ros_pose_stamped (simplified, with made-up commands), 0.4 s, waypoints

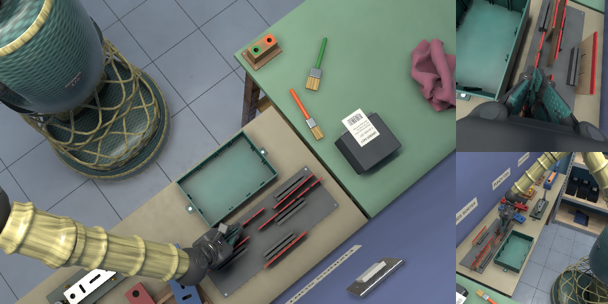R 797 -15 60, 9 56 -82, 98 -18 -1, 2. Camera 813 -39 1343, -13 14 -98, 75 67 -1
pose: {position: {x: 0.7972, y: -0.0153, z: 0.0596}, orientation: {x: -0.733, y: -0.612, z: -0.226, w: 0.193}}
gripper: {position: 0.0019}

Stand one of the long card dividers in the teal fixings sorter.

pose: {position: {x: 0.7922, y: -0.0096, z: 0.1249}, orientation: {x: -0.733, y: -0.612, z: -0.226, w: 0.193}}
gripper: {position: 0.0000}
